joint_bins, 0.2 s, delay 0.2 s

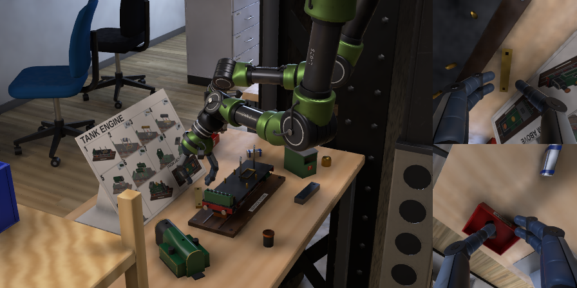R joints -7 12 75 -38 -59 -120, 605 -225 941, 8 -6 -100, -75 66 -9, 31, tips 0 -25 145, 12 24 147, -12 24 146. L joints -25 1 85 -36 -67 -114, 492 94 918, 0 0 -100, 85 53 0, 34, tips 0 26 145, 12 -25 147, -12 -25 147. Torso joints 830. Base. Camera -315 1427 1756, 44 -79 -42, -88 -48 -2

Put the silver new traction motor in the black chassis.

131 110 147 131 120 133 63 128 128 128 128 128 128 128 128 128 128 128 127 128 128 128 70 128 128 128 128 128 128 128 128 128 128 128 128 128
